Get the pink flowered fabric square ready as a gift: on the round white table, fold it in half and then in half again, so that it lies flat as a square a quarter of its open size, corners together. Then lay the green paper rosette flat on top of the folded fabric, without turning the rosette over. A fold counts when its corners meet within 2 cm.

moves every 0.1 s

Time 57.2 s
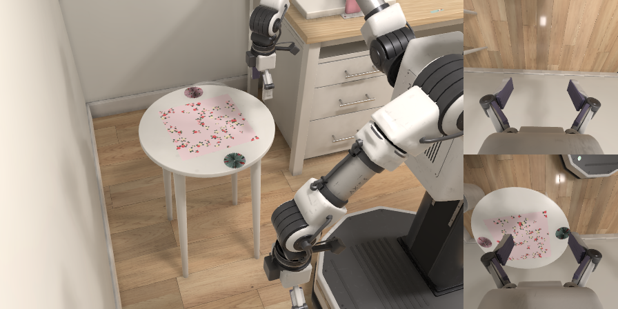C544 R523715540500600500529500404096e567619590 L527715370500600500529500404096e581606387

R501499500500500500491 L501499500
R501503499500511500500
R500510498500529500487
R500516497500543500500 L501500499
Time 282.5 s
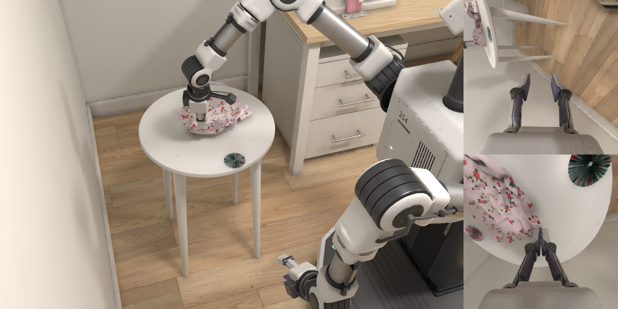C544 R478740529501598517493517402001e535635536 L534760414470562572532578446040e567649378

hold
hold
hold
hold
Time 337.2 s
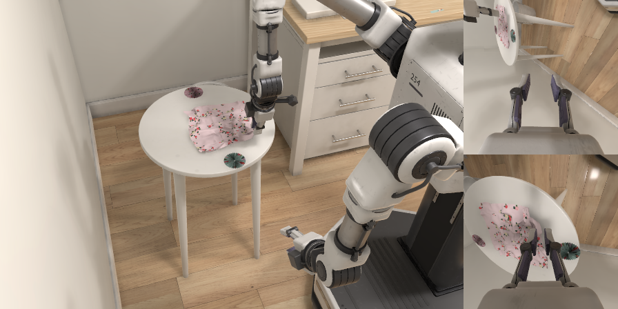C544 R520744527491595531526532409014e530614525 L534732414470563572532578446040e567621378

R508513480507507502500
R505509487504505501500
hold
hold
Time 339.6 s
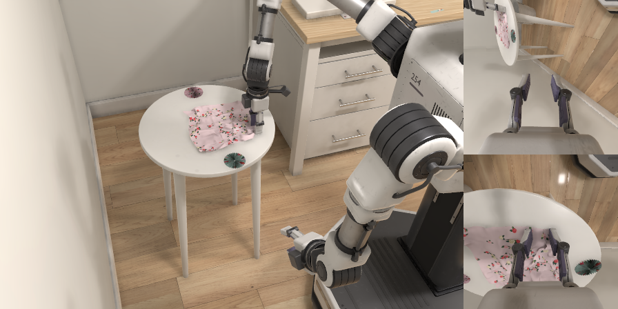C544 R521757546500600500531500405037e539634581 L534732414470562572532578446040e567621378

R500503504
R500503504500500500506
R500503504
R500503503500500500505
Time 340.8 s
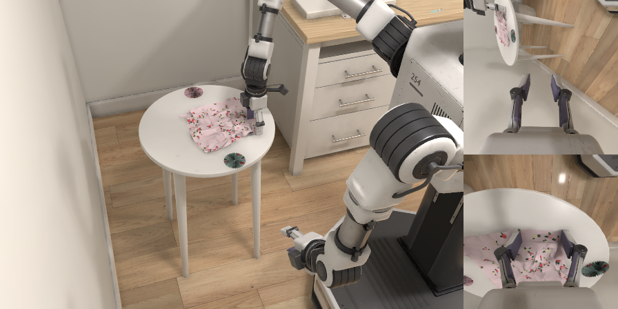C544 R519759550500600499531499405077e542637585 L534732414470562572531578446040e567621378

R500504504501500500500
R500502503
R500502502
hold
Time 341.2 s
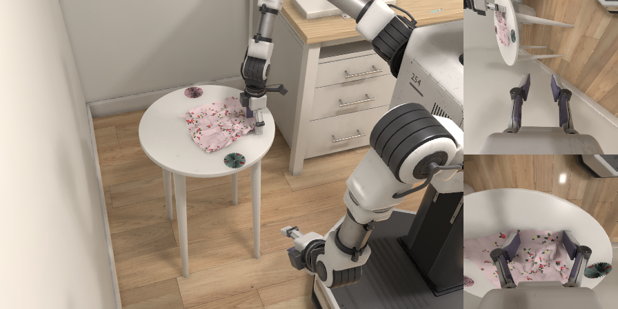C544 R519759551500600500531500405080e542638586 L535732414470562572531578446040e567621378

hold
hold
R501495501
R501489501
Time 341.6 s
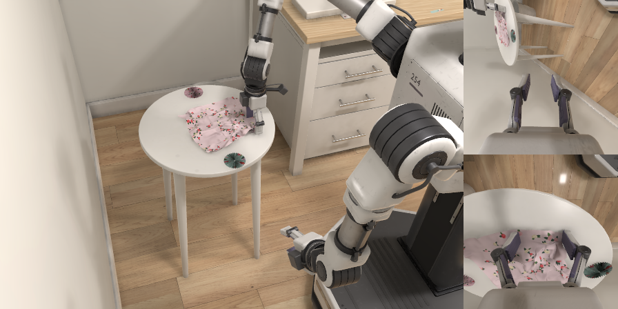C544 R519758551500600500531500405080e543638586 L534732414471562572532578446040e567621378

R501484500
R501481499
R502480499
R501480499
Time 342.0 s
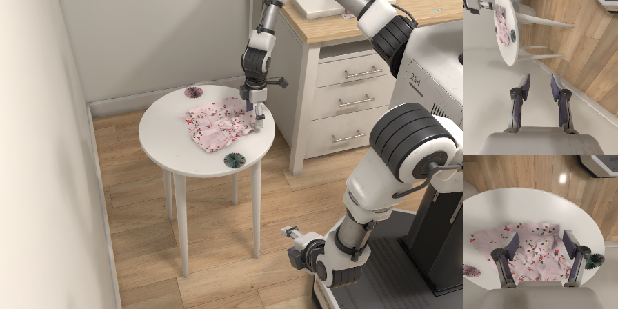C544 R519752551500600500531500405080e548636591 L534732414470562572532578446040e567621377

R501478500
R501478500
R502485500
R502493500
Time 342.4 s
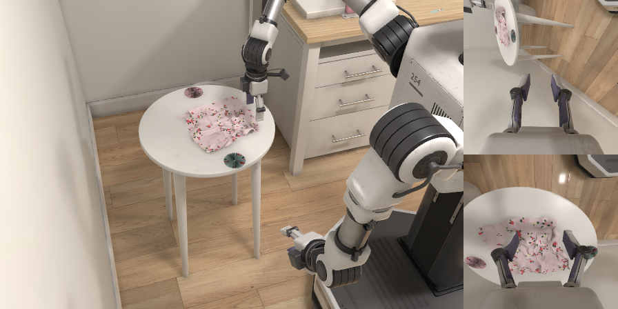C544 R519745551500600500531500405080e554636596 L534732414470562572531578446040e567621377

hold
hold
hold
R485497497500497500487
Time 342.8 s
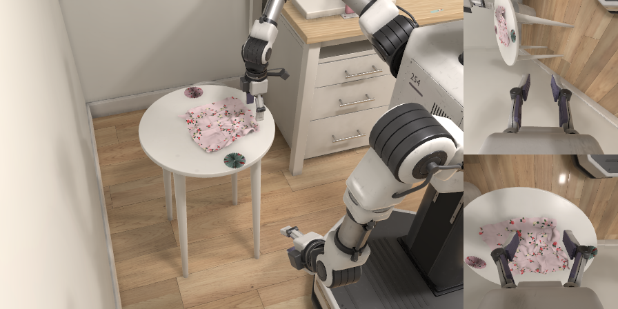C544 R519745551500600500531500405080e555636596 L534732414470562572532578446040e567621377

R468495494500494500473
R457493491500492500500
R456493490500493500484
R457493491500493501500
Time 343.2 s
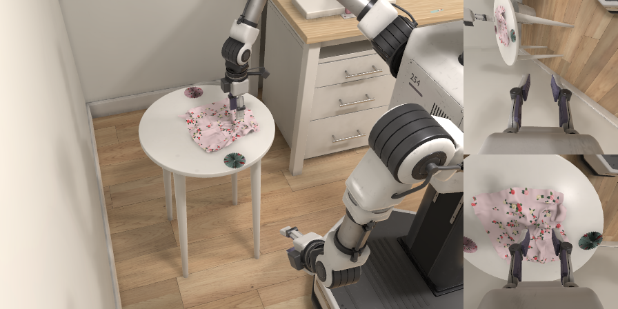C544 R502743548501600501540500408040e542626578 L534732414471562572532578446040e567621378

R458493491500492501485
R458493491499492501500
R457493491499492501485
R457494491500492501500
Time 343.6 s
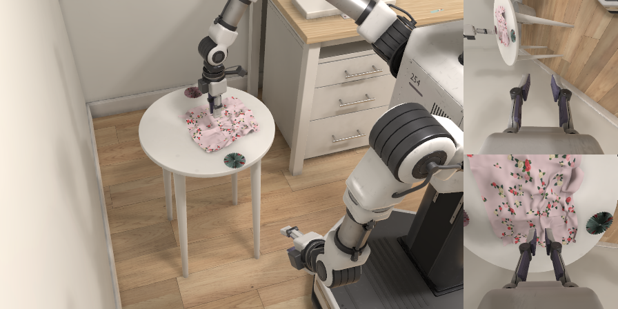C544 R485741545501600500550500413014e533624562 L534732414470563572532578446040e567621378

R460494491500493501500
R474495494500495501500
R490497498
hold
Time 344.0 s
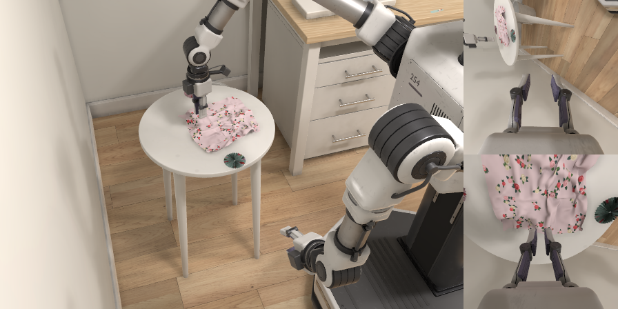C544 R476740543500600500555500416014e528626553 L534732414470562572532578446040e567621378

hold
hold
hold
R521500501500500500521
R540503502500499500536
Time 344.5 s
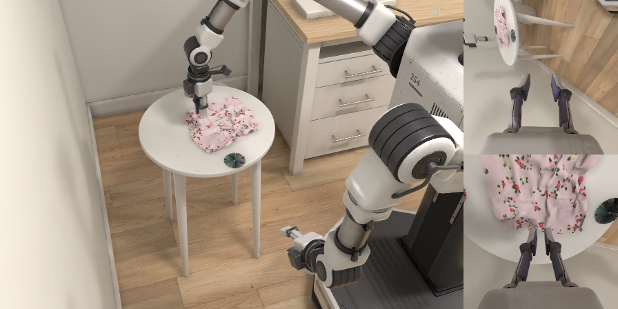C544 R478740543500600500555500416016e529625555 L534732414471562572532578446040e567621378

R552506504
R552509505500499500523
R549514506500499500500
R545518507500498500500
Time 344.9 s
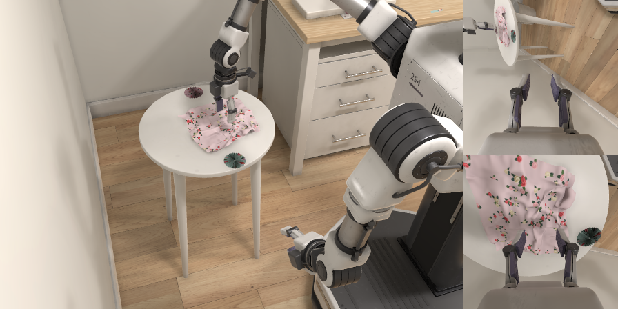C544 R498744545499600500556500417057e536624568 L535732414470562572531578446040e567621377

R536521506500498500503
R528523505
R517523503
R508520501
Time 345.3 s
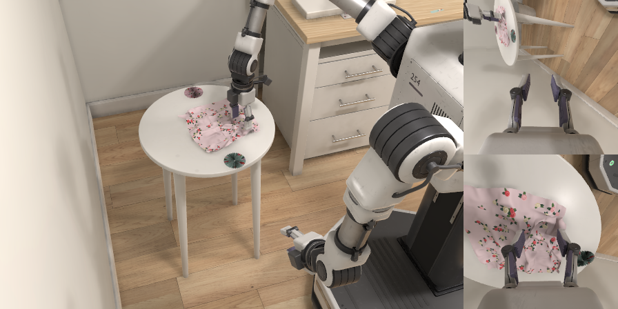C544 R509753547499600500557500418060e538630576 L534732414470562572532578446040e567621377

R503517500
R501513500
R501507500
R501503500500500500505
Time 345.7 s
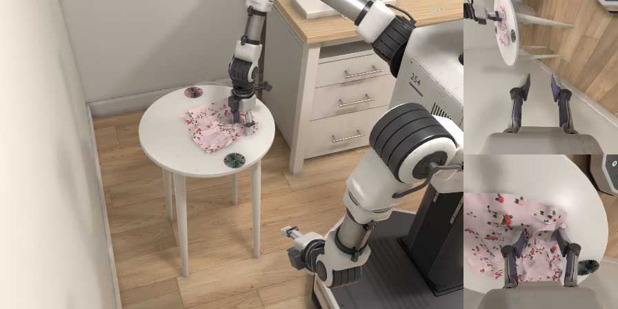C544 R509758547500600500557500418060e534633573 L535732414470562572531578446040e567621378

R500504501
R499503502500500500507
R498504503
R499503504500500500505
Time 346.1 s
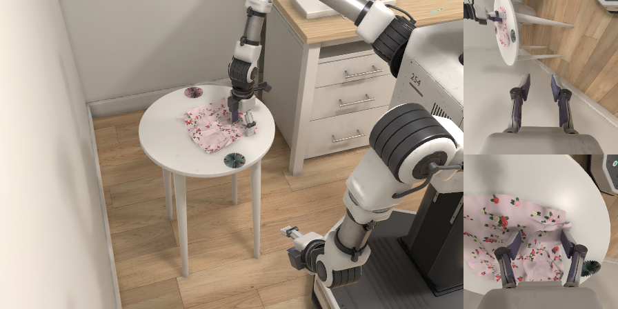C544 R509759548500600500557500418073e534634573 L534732414470562572532578446040e567621378

R498504504
R498503504500500500506
R498504504
R499503503501500500505
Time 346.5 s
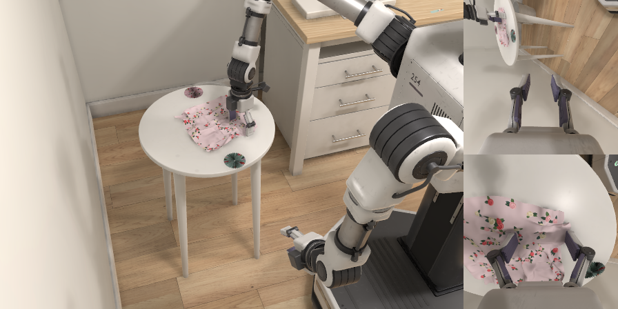C544 R508760549500600499557499418086e534635573 L534732414470562572532578446040e567621378

R499504504
R498502503
R499502502
hold
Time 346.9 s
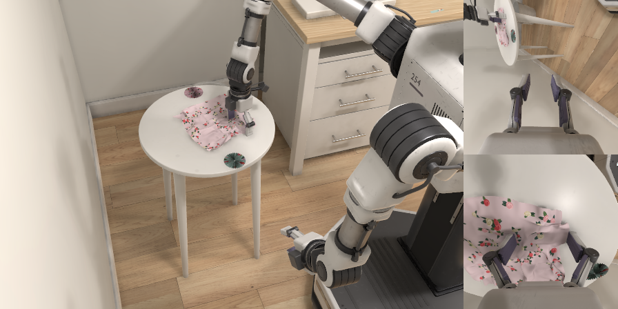C544 R507760550500600500557500418092e533636573 L535732414470562572531578446040e567621378

hold
R501495501
R501489501
R501484500
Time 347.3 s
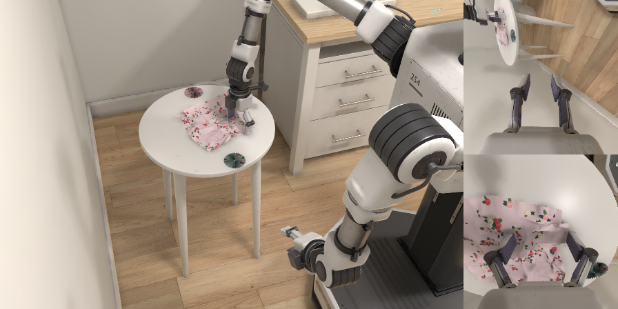C544 R507759550500600500557500418091e535635574 L534732414471562572532578446040e567621378

R501482499
R501481499
R502481500
R501479500
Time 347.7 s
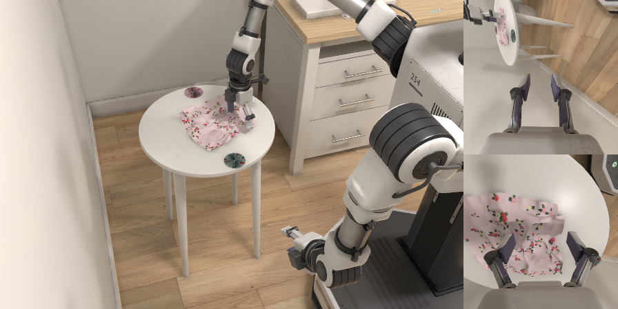C544 R507753550500600500557500418091e539631578 L534732414470562572532578446040e567621377

R501478500
R501484499
R502492499500500500500
hold
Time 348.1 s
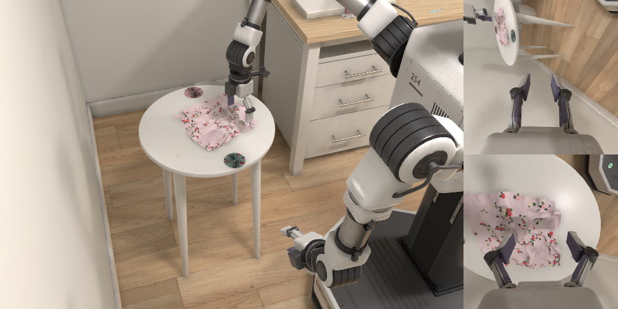C544 R507746550500600500557500418091e543628581 L534732414470562572531578446040e567621377

R501499500
hold
hold
hold
R502499500500493500496
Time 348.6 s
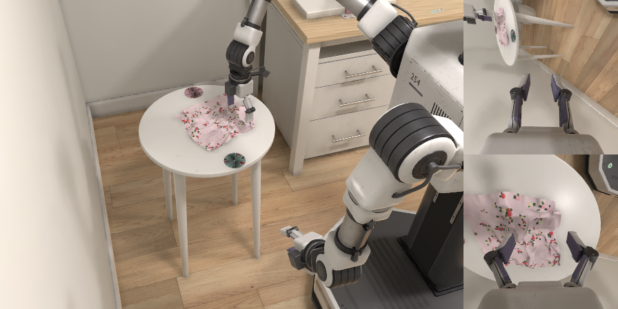C544 R507746550500600500558500418091e543629581 L534732414470562572532578446040e567621378

R503499500500485500492
R503499500500481500500
R503499499500481500496
R503499499500481500500
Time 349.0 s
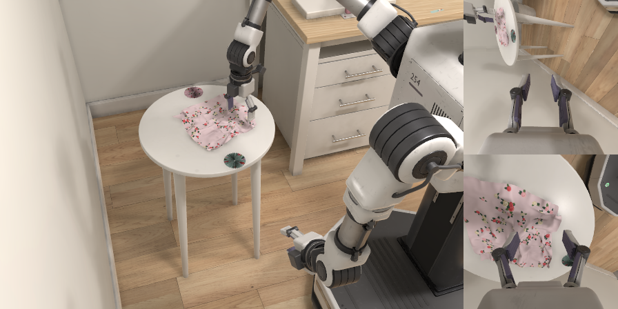C544 R508746550500600500576500435079e543629582 L534732414470562572532578446040e567621378

R504499499500480501497
R504499500500481501500
R504499500500481500496
R503499499500481500500
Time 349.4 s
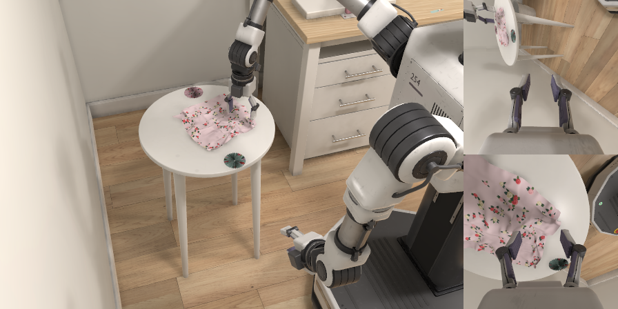C544 R509746550500600500591500458072e544629583 L534732414470562572532578446040e567621378

R503499499500481500500
R503499499500481500497
R503499500500481500495
R503500499500481500500
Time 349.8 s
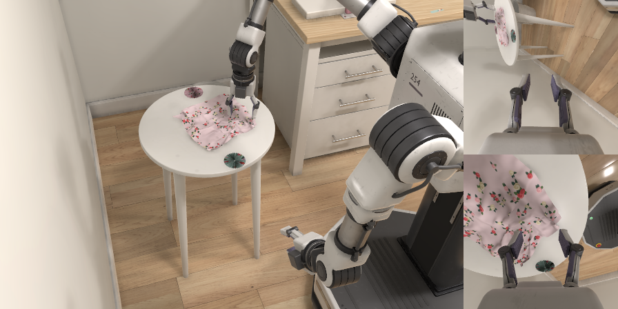C544 R509747550500600500599500483067e544629583 L534732414470562572532578446040e567621377

R503500499500481500497
R503501499500481500500
R503502499500481500497
R503503499500481500500
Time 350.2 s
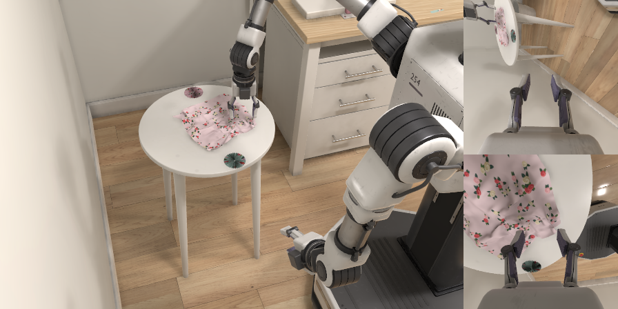C544 R510748550500600499600500509061e544630583 L534732414470562572532578446040e567621378

R502503499500481501500
R502503499500481501500
R503505499500481500495
R503507499500481500500
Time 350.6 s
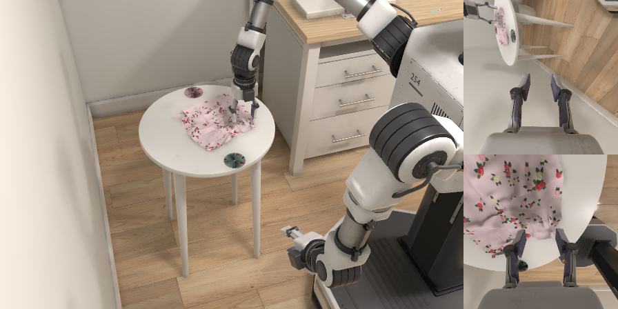C544 R511750549500600499594500535056e543630582 L534732414470562572532578446040e567621378

R502510499500482500500
R502514499500488500500
R502517500500494500500
R502515500
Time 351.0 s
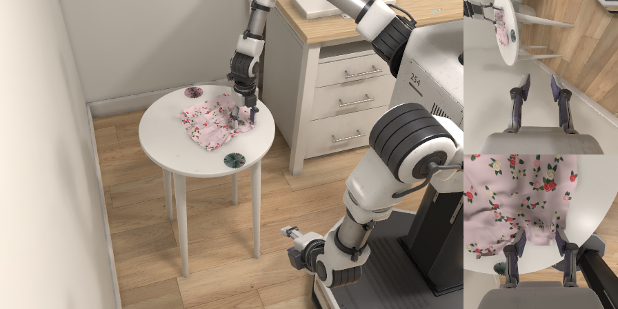C544 R511756549501600500587500549056e539633579 L534732414470562572532578446040e567621378

R501512500
R501507500
R502503500500500501506
R502504500
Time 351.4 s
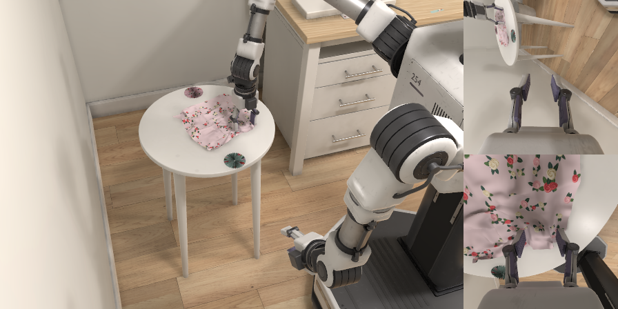C544 R511758549500600500587500549062e537634577 L535732414470562572531578446040e567621378

R503504501500501500511
R504503502
R505503502500500500505
R506504503500500500500
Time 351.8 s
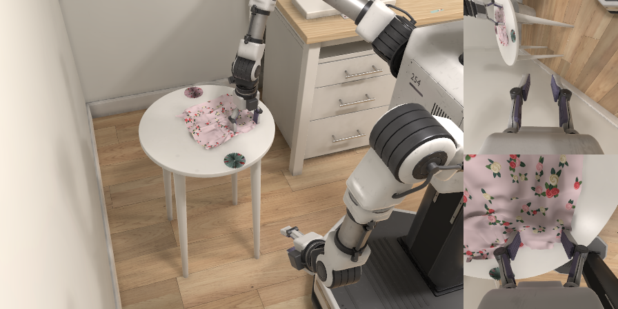C544 R512759550500600500587500549075e537635578 L534732414470562572532578446040e567621378

R505503502500500500506
R506504502
R505503502500500500506
R506504502
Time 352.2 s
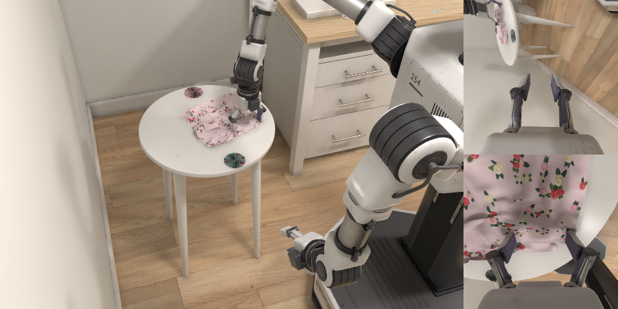C544 R514760551500600499587500549089e538636580 L534732414470562572532578446040e567621378

R505502502
R504502501500500500497
R503502501
R502502501501500499508
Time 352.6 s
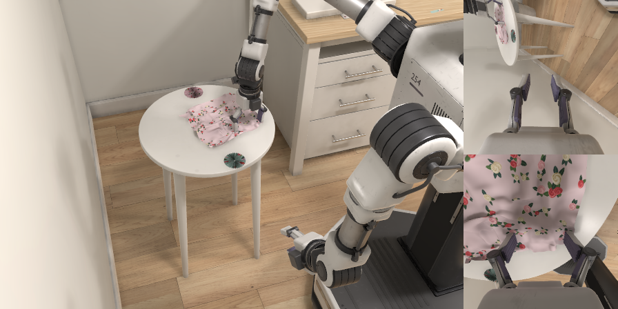C544 R514760551499600499587501549087e539637582 L535732414470562572531578446040e567621378

R502503500501501499490
R502502500501501499497
hold
R502505501500500499506
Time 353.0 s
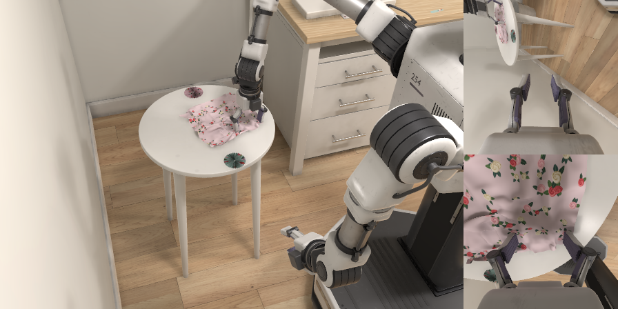C544 R514760551500600500588501548088e539637581 L534732414470562572532578446040e567621378

R501502501
hold
hold
R501495501
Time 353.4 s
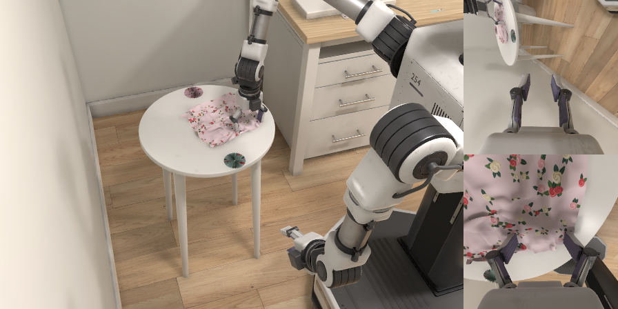C544 R514760551500600499587500548088e539637581 L534732414470562572532578446040e567621378

R501489501
R501484500
R502482499
R502481499
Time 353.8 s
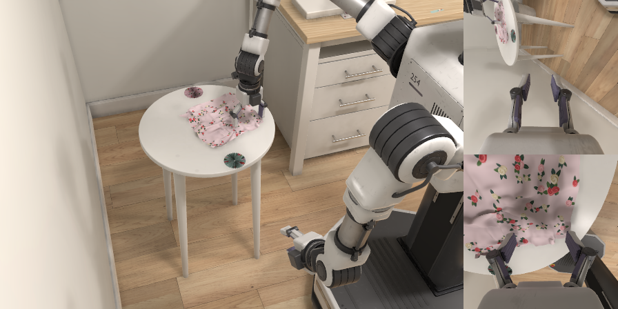C544 R514755551500600500588500548088e543635585 L534732414470562572531578446040e567621378

R501481499
R501479500
R501478500
R502484500
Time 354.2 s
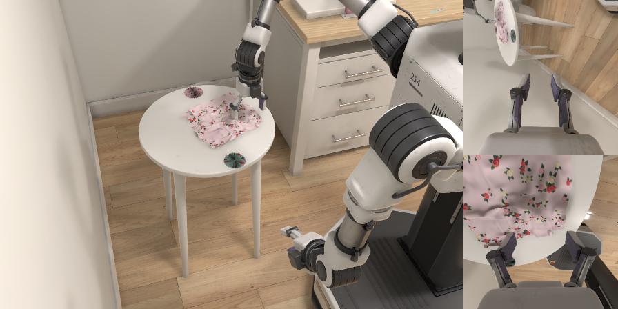C544 R514747551500600500588500548088e549633590 L534732414470562572532578446040e567621377

hold
hold
hold
hold
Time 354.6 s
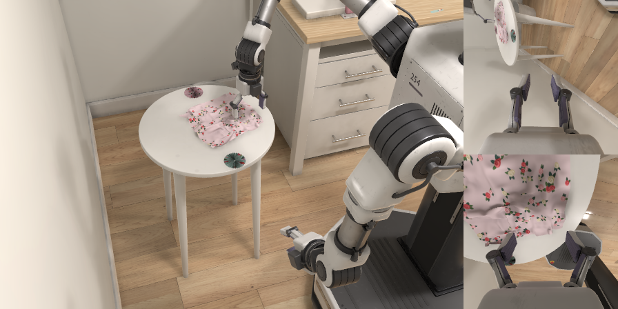C544 R514746551500600500588500548088e550632590 L534732414470562572532578446040e567621377

R502499502500508500494
R503499503500516500489
R503499504500520500500
R503499504500520500493
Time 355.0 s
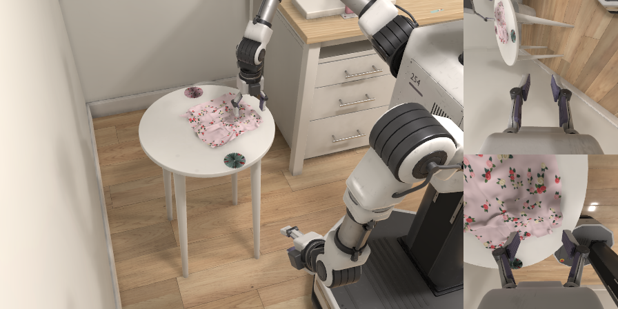C544 R515746552500600499594500533077e551634592 L534732414470562572532578446040e567621378

R504499505500520500500
R504499505500520500496
R504499505501521500500
R504498504501521500495
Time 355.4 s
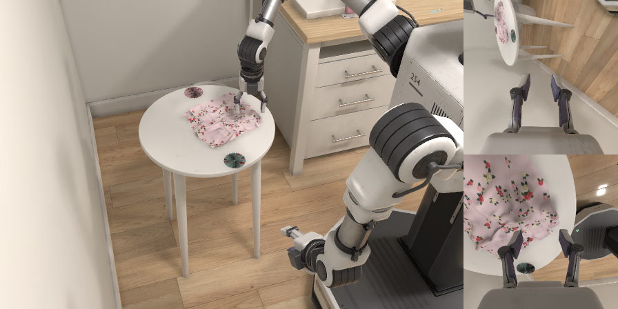C544 R516746555500600500600500502064e554637596 L534732414470562572532578446040e567621377

R504498504500521500500
R504499504500520500497
R504500505500520500500
R504499504501520500497
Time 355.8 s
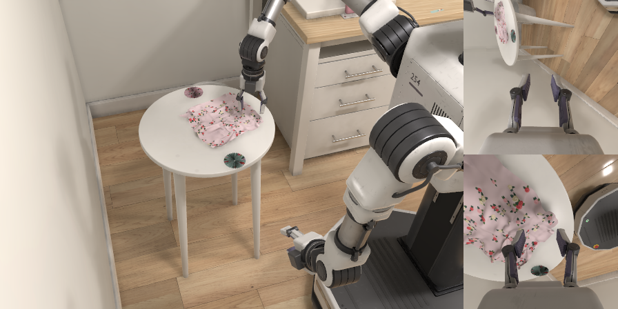C544 R517746556500600499597500477059e558641600 L534732414470562572532578446040e567621377

R504499504500521500500
R505500504500520500500
R505501504500520500500
R505502504501520500495
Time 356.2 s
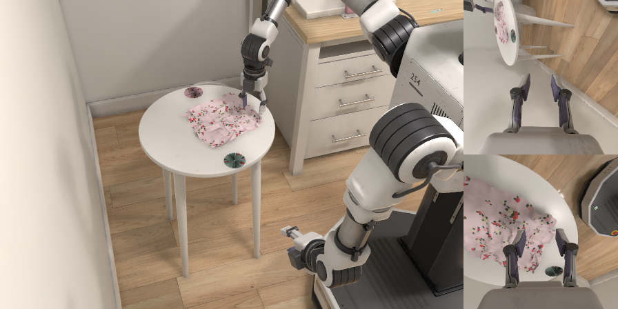C544 R518746558500600499587500451056e562646604 L534732414470562572532578446040e567621377

R505503504501521500500
R505503504500521500500
R505504505500520500500
R505505505500520500495
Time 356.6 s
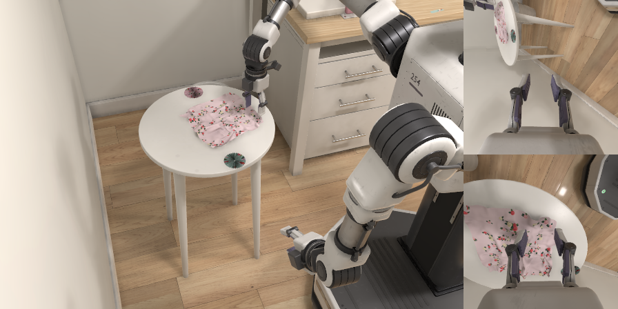C544 R520749559500600500567500426048e565651607 L534732414470562572532578446040e567621377

R505508504500520500500
R504511504500519500500
R504515503501513500500
R502517501
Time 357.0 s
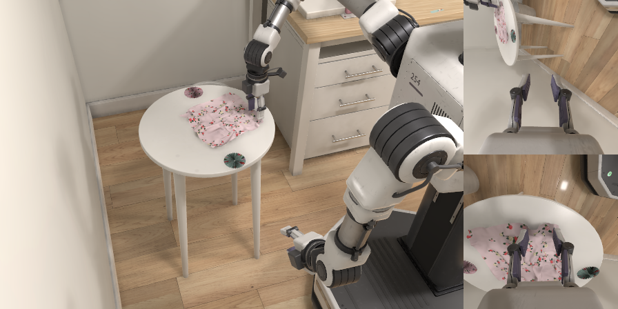C544 R521754561500600500550500413046e564652607 L534732414470562572532578446040e567621377

R501516500
R501513500
hold
R502506500499500501505
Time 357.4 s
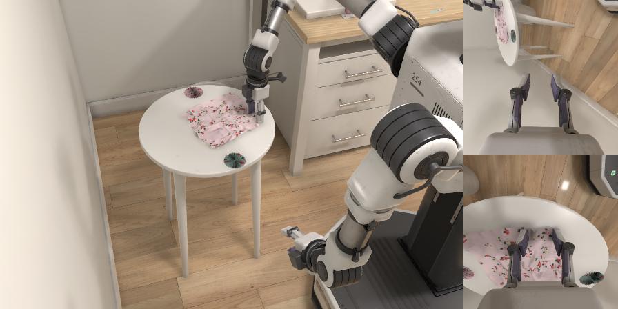C544 R521757560500600501550501413046e558647602 L535732413470562572531578446040e567621378

hold
R503505498500500500505
R504505497
R504504497500500499504
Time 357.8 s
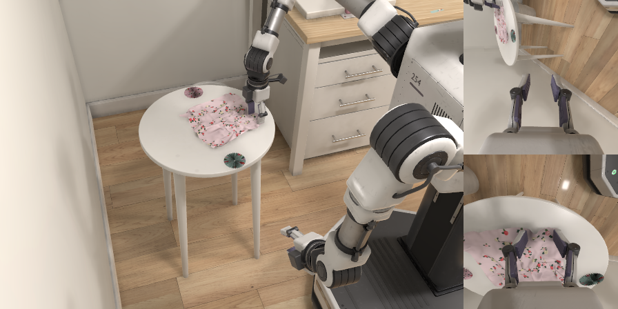C544 R521758560499600501550501413060e556647601 L534732414470562572532578446040e567621378

R504505497
R504504497499500500504
R504504497
R504503497499499500503
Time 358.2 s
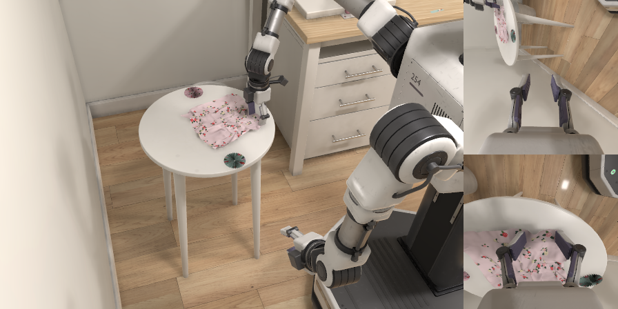C544 R522759558499600500549501413071e555646600 L534732414470562572532578446040e567621378

R504504497
R503503497500500499504
R504503497
R503502497
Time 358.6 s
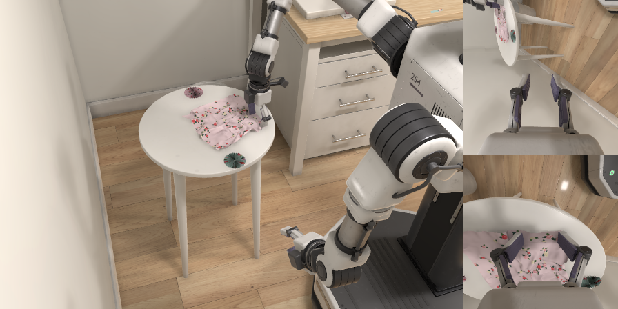C544 R522760557500600501550500413077e552645598 L534732414470562572532578446040e567621378

R503502498
hold
R502502499
hold
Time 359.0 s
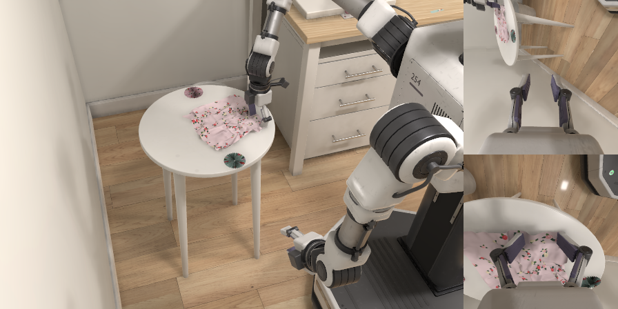C544 R523760557500600500550500413076e552644597 L534732414470562572531578446040e567621378

hold
hold
R502495500
R501488500
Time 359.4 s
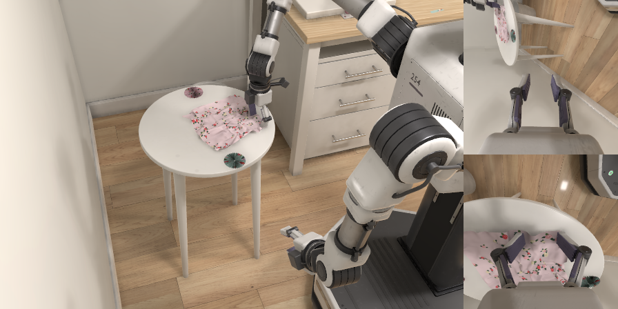C544 R523759557500600500550500413076e552645597 L534732414471562572532578446040e567621378

R501483500
R502481500
R502480500
R501480500
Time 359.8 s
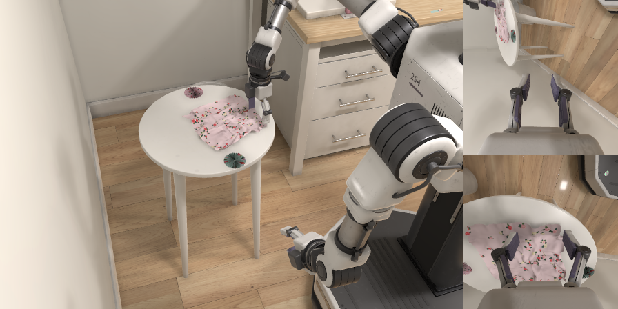C544 R523752557500600500550500413080e560648604 L534732414470562572531578446040e567621377

R501485500
hold
hold
hold
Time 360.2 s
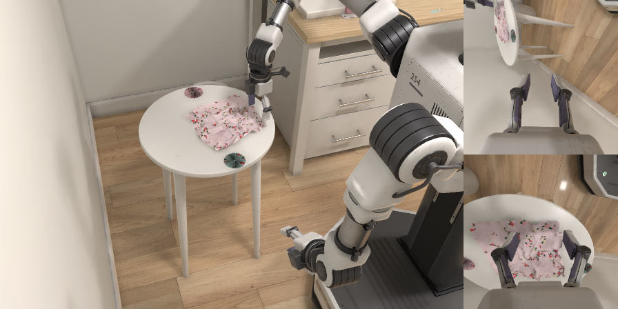C544 R523750557500600500550500413080e564650606 L534732414470562572532578446040e567621377

R495485500500500500492
R488474500500500500483
R478476500
R470487500500500500488
